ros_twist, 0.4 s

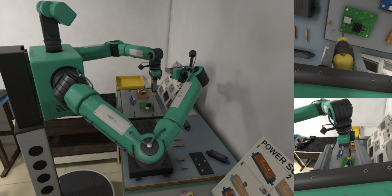R 563 -258 381, 8 99 -14, 100 -8 0, 49. L 580 -65 202, 0 1 -100, 28 96 1, 33. Base. Camera -14 -1014 684, 45 78 -45, 87 -49 3

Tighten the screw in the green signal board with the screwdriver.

right_twist: {linear: {x: -0.001, y: 0.000, z: 0.001}, angular: {x: 0.00, y: 0.00, z: 0.00}}
right_gripper: {position: 0.049}
left_twist: {linear: {x: 0.001, y: -0.004, z: 0.000}, angular: {x: -0.01, y: 0.01, z: 2.20}}
left_gripper: {position: 0.000}
cmd_vel: {linear: {x: 0.000, y: 0.000}, angular: {z: 0.000}}
